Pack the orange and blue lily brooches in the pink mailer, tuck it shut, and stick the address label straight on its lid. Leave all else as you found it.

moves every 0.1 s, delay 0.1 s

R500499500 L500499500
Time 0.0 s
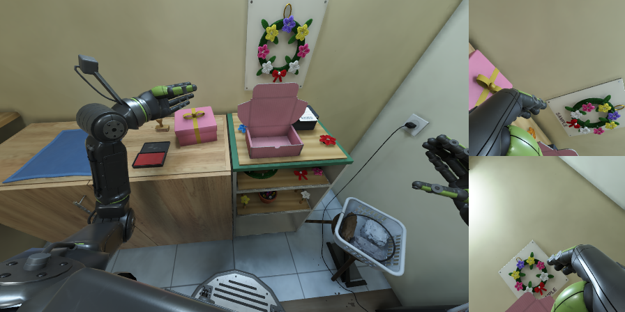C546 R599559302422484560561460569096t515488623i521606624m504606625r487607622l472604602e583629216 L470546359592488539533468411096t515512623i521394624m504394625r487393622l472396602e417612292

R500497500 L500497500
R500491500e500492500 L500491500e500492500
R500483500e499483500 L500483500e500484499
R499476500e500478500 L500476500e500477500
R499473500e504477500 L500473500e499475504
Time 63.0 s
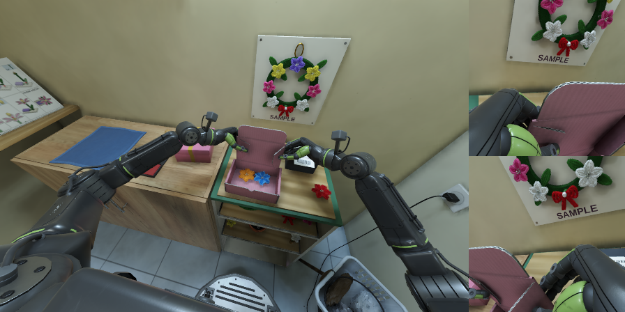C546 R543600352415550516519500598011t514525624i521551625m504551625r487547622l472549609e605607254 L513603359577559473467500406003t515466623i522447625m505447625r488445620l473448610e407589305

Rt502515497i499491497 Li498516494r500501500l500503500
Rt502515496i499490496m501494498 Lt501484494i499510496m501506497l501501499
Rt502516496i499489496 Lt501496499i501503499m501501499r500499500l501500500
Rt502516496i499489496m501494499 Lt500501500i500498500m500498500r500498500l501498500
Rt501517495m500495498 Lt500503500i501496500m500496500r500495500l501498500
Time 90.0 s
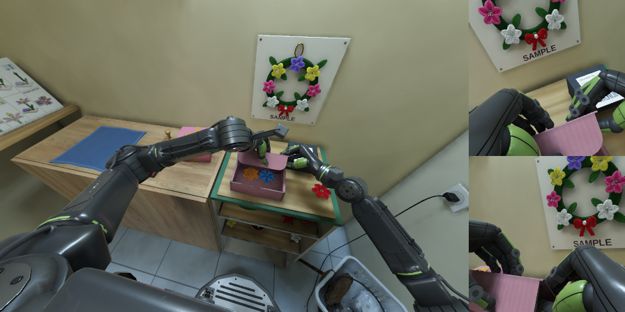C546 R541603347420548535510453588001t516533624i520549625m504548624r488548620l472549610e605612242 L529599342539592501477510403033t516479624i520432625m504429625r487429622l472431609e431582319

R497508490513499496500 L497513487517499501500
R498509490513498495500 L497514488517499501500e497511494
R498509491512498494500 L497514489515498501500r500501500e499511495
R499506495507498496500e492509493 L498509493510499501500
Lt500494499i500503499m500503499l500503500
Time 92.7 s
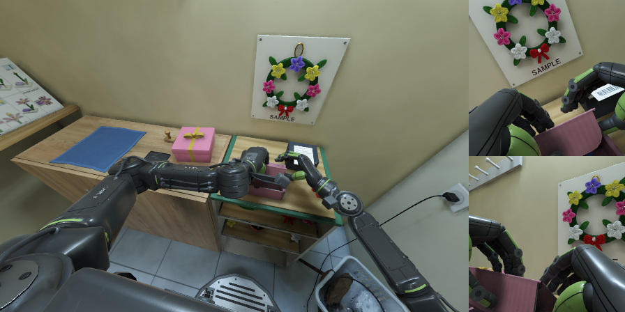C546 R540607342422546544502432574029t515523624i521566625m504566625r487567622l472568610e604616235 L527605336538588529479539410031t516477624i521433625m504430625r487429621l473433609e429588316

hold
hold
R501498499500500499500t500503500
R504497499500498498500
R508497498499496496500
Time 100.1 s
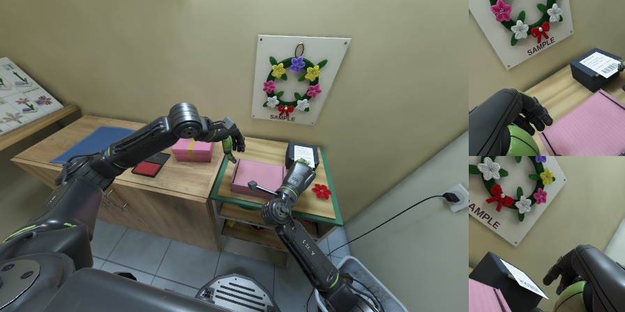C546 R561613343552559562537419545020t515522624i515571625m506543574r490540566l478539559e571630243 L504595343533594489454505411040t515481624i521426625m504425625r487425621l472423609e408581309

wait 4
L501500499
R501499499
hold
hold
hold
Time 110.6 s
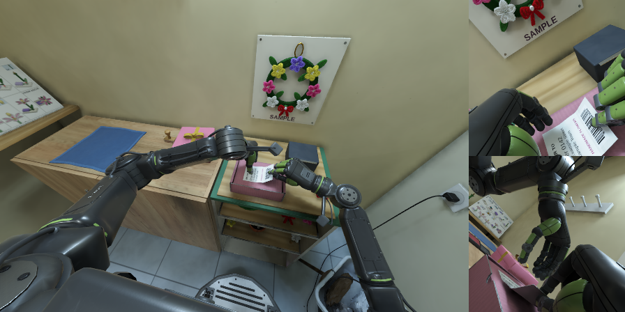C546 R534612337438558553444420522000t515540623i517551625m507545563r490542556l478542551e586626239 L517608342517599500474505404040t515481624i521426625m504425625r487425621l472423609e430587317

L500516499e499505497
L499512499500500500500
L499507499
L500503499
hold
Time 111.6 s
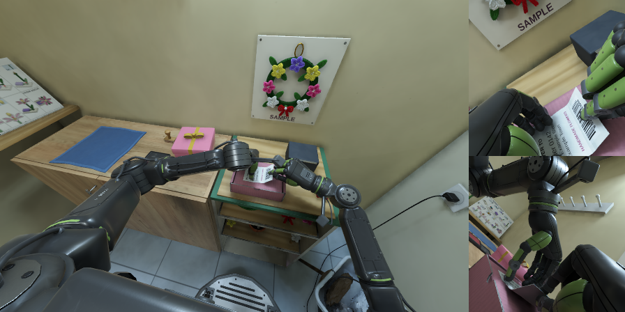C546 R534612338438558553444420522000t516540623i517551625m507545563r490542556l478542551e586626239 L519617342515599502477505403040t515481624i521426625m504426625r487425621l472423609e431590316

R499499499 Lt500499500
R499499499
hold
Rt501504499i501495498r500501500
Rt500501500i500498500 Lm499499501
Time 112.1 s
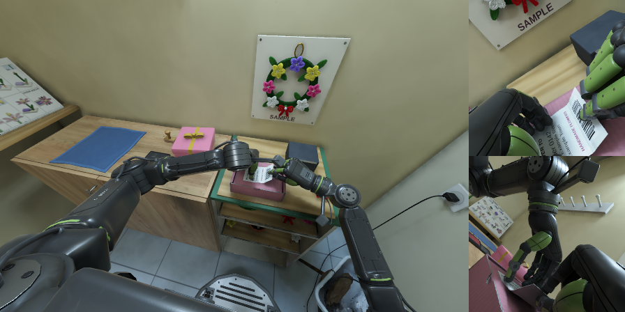C546 R534612338438558553444420522000t516540623i517551625m507545563r490542556l478542551e586626239 L519617342515599502477505403040t515481624i521426625m504426625r487425621l472423609e431590316

Rt500499500i500501500r500499500
Rt500497500i500503500r500499500
Rt500495500i499505500
Rt500490501i499511500m500499505r500499504l500498503
Rt500489500m500500505l500499503 Lm500499500
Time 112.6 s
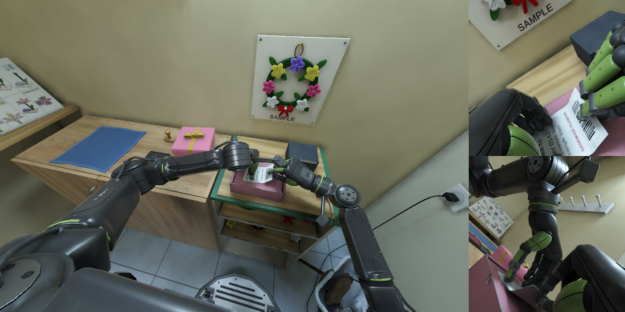C546 R534612338438558553444420522000t515537623i517553625m507545563r490542556l478542551e586626239 L519617342515599502477505403039t515480624i521426625m503426625r487425621l472423609e431590316

Rt500490500i499507500m500499504r500499507l501498506
Rt499492500m500498505l501499503 Lt500501500
Rm500499505r500500504l501498504 Lm501499501
Rm500500505r500500502l501499503
Rt500500501m500500502r500500502
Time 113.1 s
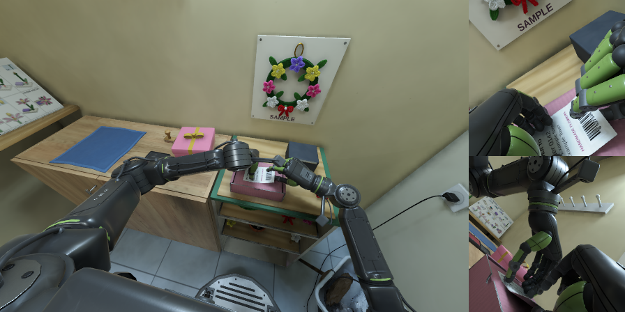C546 R534612338438558553444420522014t515524624i515563625m507543571r490540563l478540556e586626239 L519617342515599502477505403040t515480624i521426625m504426625r487425621l472423609e431590316

Rt500502500m499500502r500500502
Rt500503500l500500501
Rt500503500
Rt500503500
Rt500503500
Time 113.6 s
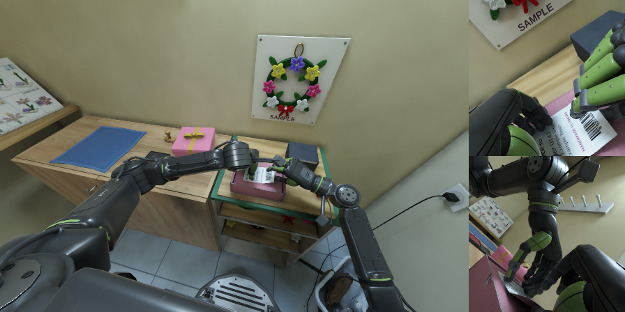C546 R534612338438558553444420522013t515525624i515563625m506543574r490540566l479539559e586626239 L519617342515599502477505403040t515481624i521426625m504426625r487425621l472423609e431590316

Rt500503500
Lm499498500
hold
hold
R502499499
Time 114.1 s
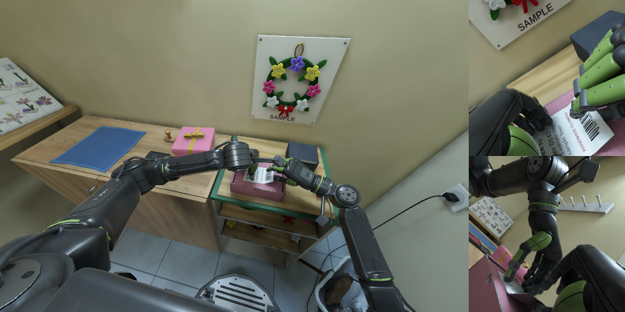C546 R534612338438558553444420522010t515528624i515563625m506543574r490540566l479539559e586626239 L519617342515599502477505403040t515481624i521426625m504426625r487425621l472423609e431590316

R504499498 Lm500499501
R505499498
R506498498
R507498497
R508498497
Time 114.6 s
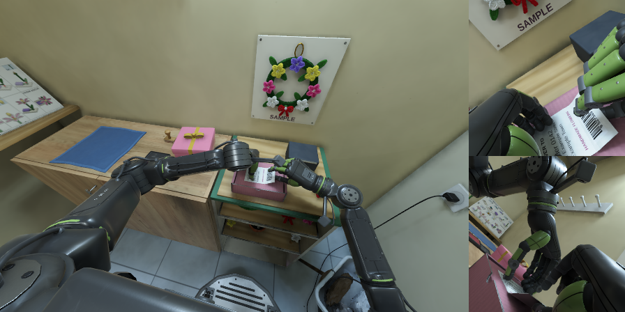C546 R536612337438558553444420521010t515528625i515563625m506543574r490540566l479539559e586626238 L520617342515599502476505403040t515481624i521426625m504426625r487425621l472423609e431590316

R510497497
R512496496
R515494495
R519492494
R522488494497502500500t499500500
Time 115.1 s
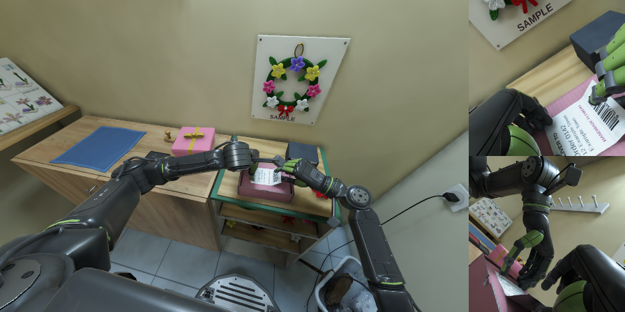C546 R542611336438558553444420522010t515528625i515563625m506543574r490540566l479539559e589625237 L520617342515599502476505403040t515481624i521426625m504425625r487425621l472423609e431590316

R524485494494504500500
R523483494491507499500
R521482494487510499500
R518482495485512499500
R517482496485512499500t500500499
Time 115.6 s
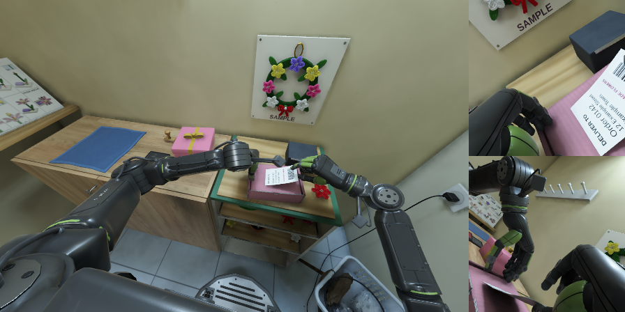C546 R554604333444566550446425538010t515528625i515563625m506543574r490540566l479539559e599619233 L519617342515599502476505403040t515481624i521426625m504425625r487425621l472423609e431590316

R516482496485512499500
R515482496485512500500
R515482496485512500500
R515482496485511499500
R514483497485511499500e514482509
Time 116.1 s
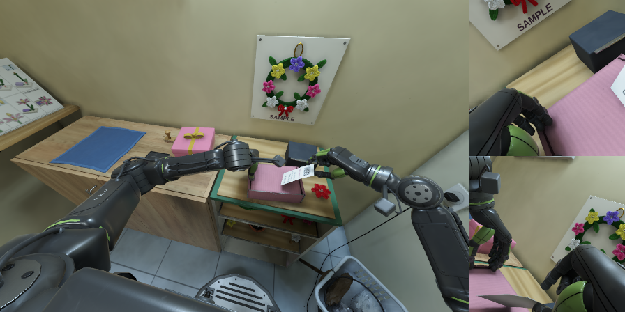C546 R563596331455579541457441568010t515528624i515563625m506543574r490540566l479539559e612608232 L519617342515599502476505403040t515481624i521426625m504425625r487425621l472423609e431590316

R512484497486511500500
R510486497489509500500t500499501
R507490498492506499500
R503495499
R500498499499501500500
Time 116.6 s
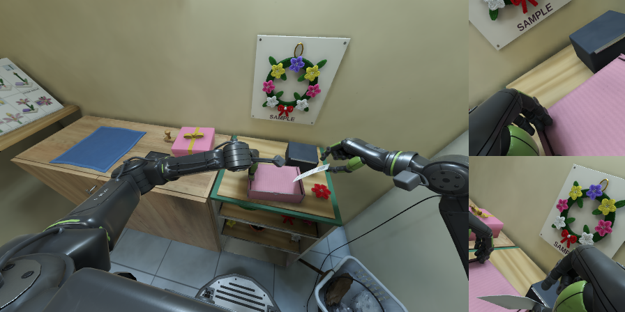C546 R571589329463588529470458586011t515527624i515563625m506543574r490540566l479539559e618599236 L519617342515599502476505403040t515481624i521426625m504425625r487425621l472423609e431590316

hold
R498498499500500500500t501501500
hold
hold
hold
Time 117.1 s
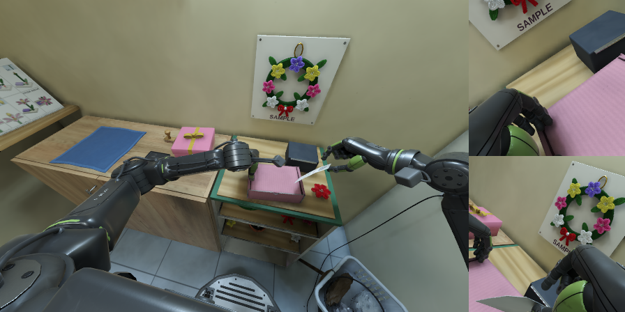C546 R571589329463588529471459587010t515528625i515563625m506543574r490540566l479539559e619599236 L519617342515599502476505403040t515481624i521426625m504425625r487425621l472423609e431590316

hold
hold
hold
hold
hold
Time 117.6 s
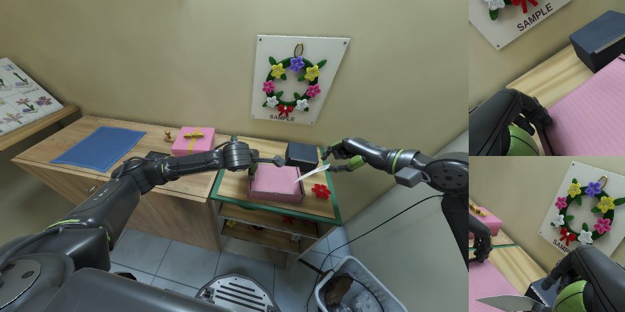C546 R571589329463588529470459586010t515528625i515563625m506543574r490540566l479539559e619599236 L519617342515599502476505403040t515481624i521426625m504425625r487425621l472423609e431590316

hold
Rt499501499i500497500 L503494498500498500500
Rt500501500i501496500 L508490496500497500500
Ri501495500 L515491493500495500500m500501500
R500499499i500495500 L519496491500494500500
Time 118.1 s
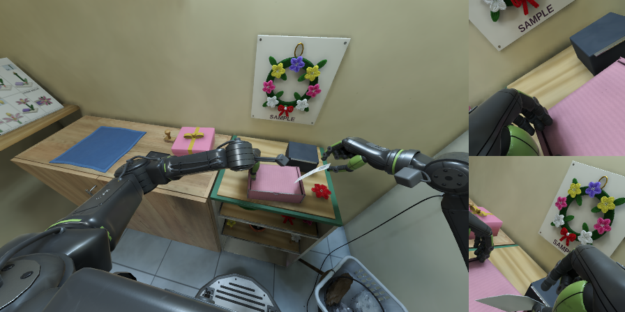C546 R571589329463588529470459586009t515529624i515562625m506543574r490540566l479539559e619599236 L521616341515599502478505403041t515481624i521426625m504425626r487425621l472423609e434589316

Ri500496500 L518501491500494500500
Ri500495500 L514504494500496500500
Ri501495500 L507506496500498500500
Ri501495500 L501506499
Rt500506499i500497499 L496504500
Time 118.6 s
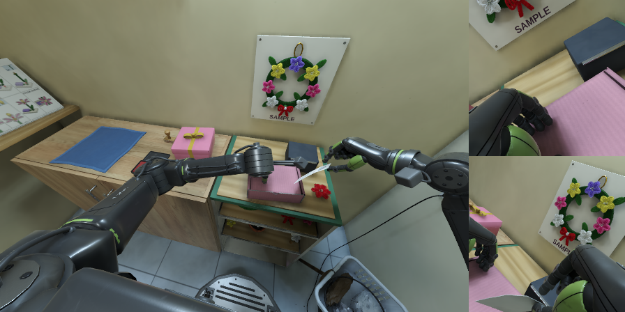C546 R571589329463588529471459587005t515529625i516554626m506543574r490540566l479539559e618599236 L529617338514599503487504401040t515481624i521426625m504426626r487425621l472423609e444591317

Rt501510498i501494497m501500497r500500497l500501498 L493502501500501500500
Ri501494497l501500497 L487502504500502500500m500499500e485497500
Rt500511498i501494498m500500497r500500497l501501497 L482501506500503500500
R498495500t500511498i501495498m500500497r500500497l501501497 L479501507500503500500
R498491500i501495498m500500497r500500497 L478501507499503500500t499499500m500498501
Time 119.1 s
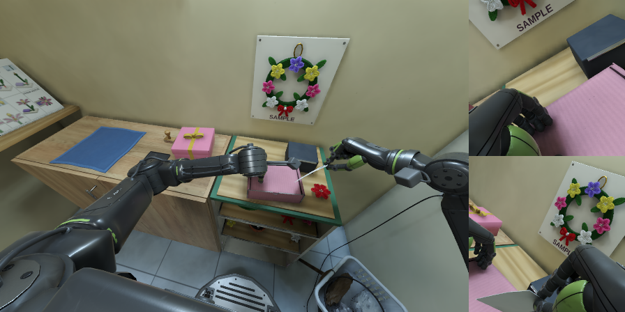C546 R571589329463588529471459586000t515534624i517546624m506544571r490540563l479539557e618599236 L525618340514599503485505401040t516481624i521426625m504427625r487425621l472423609e439591317

R497488499501499500500i502492497m500500497l500500498 L480501507499503500500
R496487500503497500500t501507498m500500497r500500497l500500498 L483501506500503500500t498499500
R492487501506495500500m500500497l500500498 L487501504
R486489502509492501500m500500497r500501497l500501498 L491500502500501500500m499498500
R478494504512490501500i500492497m500500497l500501498 L495494500
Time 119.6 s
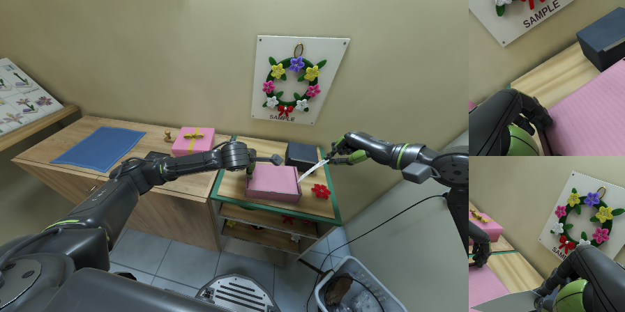C546 R569583329462587531467456583000t516537624i519548625m506544567r490540559l479540553e619598239 L517618343515599502480505402039t515480624i521426625m504426625r487425621l472423609e429590315

R472499507513489501500 L496486500t499501500
R466504508514488501500m500501498r500501499l500501499 L495477499499503498500t500501500m500501500
R464506508514488501500 L491473498498506496500
R462509508514488502500 L485471499498509493500t501500500e473487497
R462510508514488502500r500501499 L481472499497511491500e466487493
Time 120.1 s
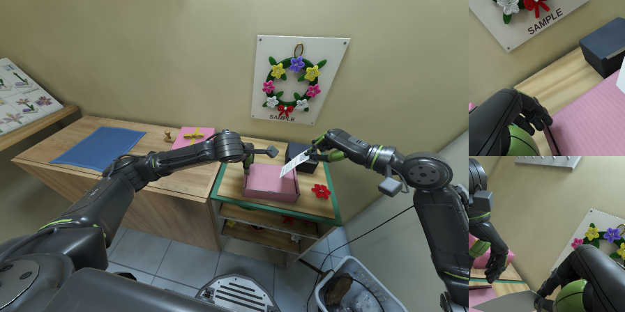C546 R554583334452577542453437562000t515537624i518548625m506544563r490542557l478542551e611606243 L514610343517599500476504403040t514481624i521426625m504425625r487425621l472423609e426587316

R462511509514488501500 L480474499497511490500
R463511510514489501500 L482477499497510491500
R464511509514489501500 L486482499498508493500
R467510508513490501500 L490486499498506495500
R474508506510491501500 L495492498
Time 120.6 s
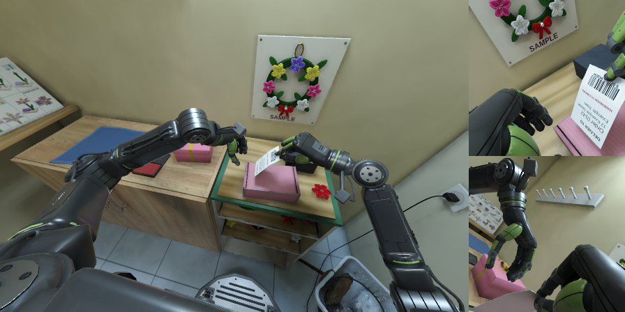C546 R536588339441565548445425536000t515537624i518548625m506545563r490542556l478542551e597616250 L507598343530595492460505408040t515481624i521426625m504425625r487425621l472423609e410581311

R481505504507494500500
R490502502504497500500 L501499499
hold
hold
hold
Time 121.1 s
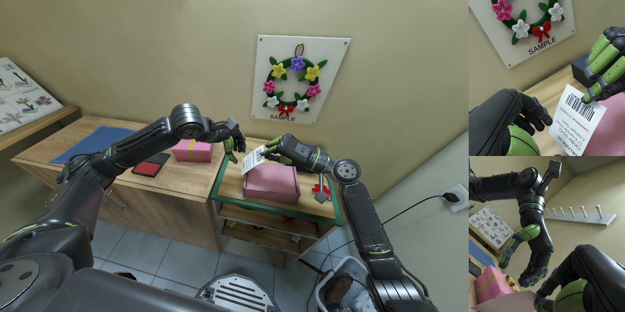C546 R525591342435558549442420518000t515537624i518548625m506545563r490542556l478542551e590618253 L505595342533594489457505410040t515481624i521426625m504425625r487425621l472423609e409581310

Rt502508498i500493497r499501499
hold
R501499499
hold
R501499499
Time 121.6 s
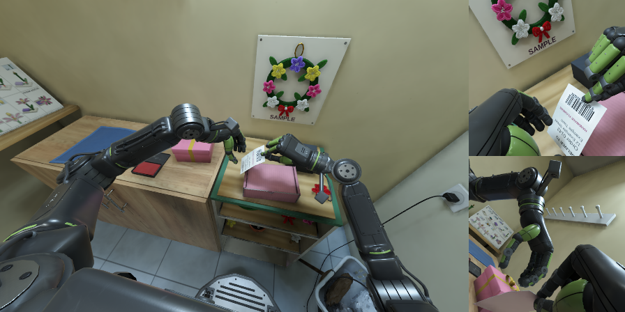C546 R525591342435558549442420518000t515536625i517547624m506545563r490543556l478542551e590618253 L505595342533594489457505410040t515481624i521426625m504425625r487425621l472423609e409581310

hold
hold
R507501497499500499500
R513502495498500498500t502510497i501495498
R515503493497500497500
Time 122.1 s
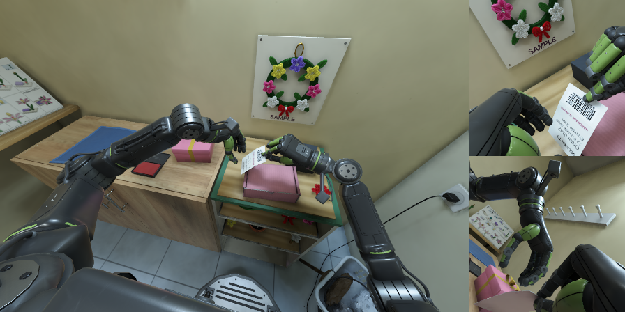C546 R526592341435559549442421519000t515536625i517546624m506545563r490543556l478542551e591618253 L505595342533594489457505410040t515481624i521426625m504425625r487425621l472423609e409581310

R516504493497500497500
R516504494497500497500
R516504494496500497500
R515506495497500498500
R514509495498500498500
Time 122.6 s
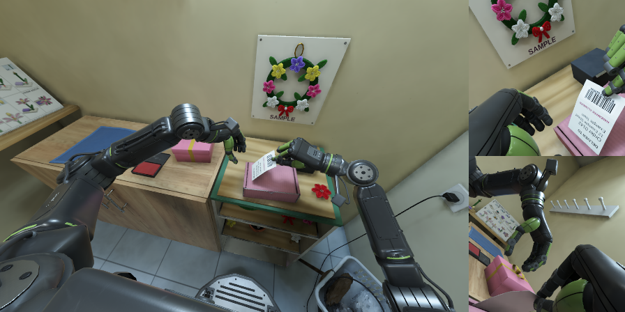C546 R535595338439565545438425523000t516536625i518546624m506545563r490543556l478542551e597616250 L505595342533594489457505410040t515481624i521426625m504425625r487425621l472423609e409581310

R513512496
R512513497
R510513498
R509511498
R505506498
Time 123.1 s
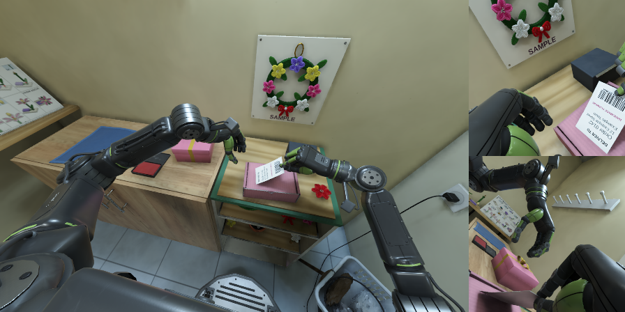C546 R542601337440567544437427525000t516536625i518547624m506545563r490543556l478542551e598617245 L505595342533594489457505410040t515481624i521426625m504425625r487425621l472423609e408581310

hold
hold
hold
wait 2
Ri500496499
hold
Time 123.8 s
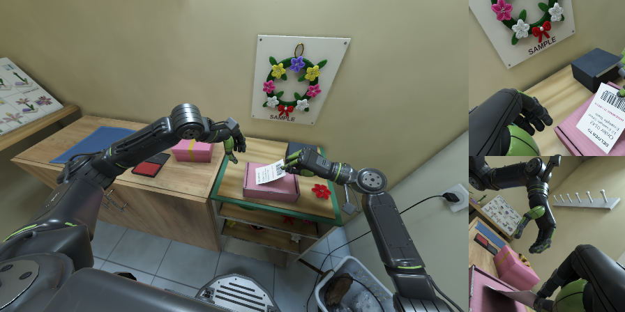C546 R543603337440567544437427525000t516536625i518547624m506545563r490543556l478542551e598617244 L505595342533594489457505410040t515481624i521426625m504425625r487425621l472423609e408581310

R499499500
Ri501493497
hold
L501500499
R502503498500501500500 L509504497501497502500
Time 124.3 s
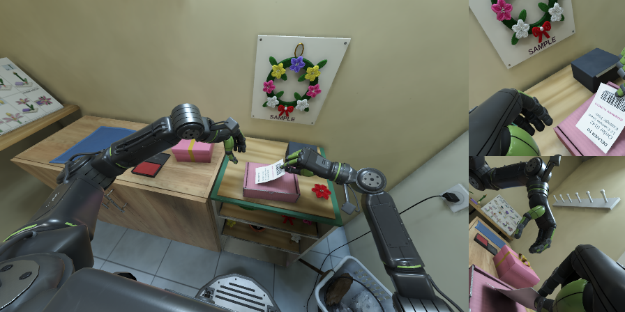C546 R543603337440567544436427525000t516538624i517549625m506545563r490543556l478542551e598617244 L505595342533594489457505410040t515481624i521426625m504425625r487425621l472423609e408581310

R504508497500502500500 L518509495502494504500
R505511496500502500500 L527513494502491506500
R505510496500502500500 L533517493502488508500
R505510497 L536518493503487508500
R504510498 L535518493503488508500
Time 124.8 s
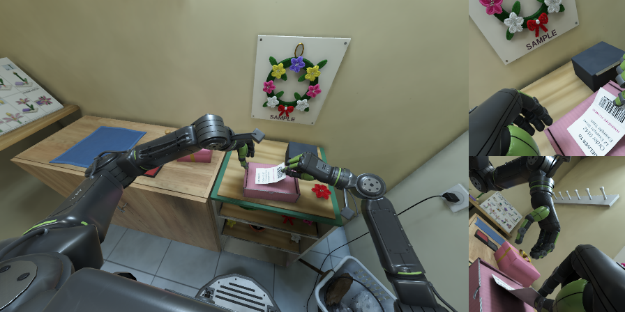C546 R545607336441567545437427527000t516538624i517549625m506545563r490543556l478542551e598619241 L515601341526596495468504405040t515481624i521426625m504425625r487425621l472423609e423584316

R502509499 L532518493502489507500e548503508
R501507499 L527518493502490506500
R500503499 L516519496502494504500
L506519498
L500516499
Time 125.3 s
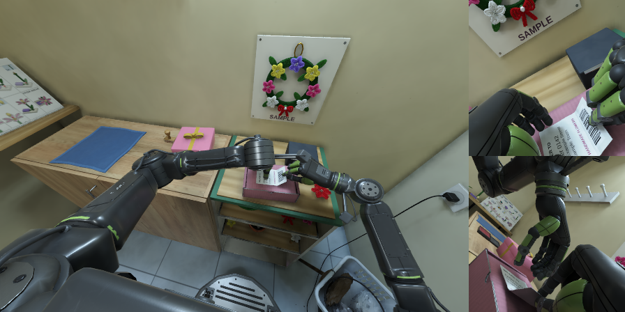C546 R546612336441567546437427527000t516538624i517549625m506545563r490543556l478542551e596620239 L530612338515599503486505401040t515481624i521426625m504425625r487425621l472423609e445587319

L498511499
R499499499 L498508499
L499506500
L499505499
hold
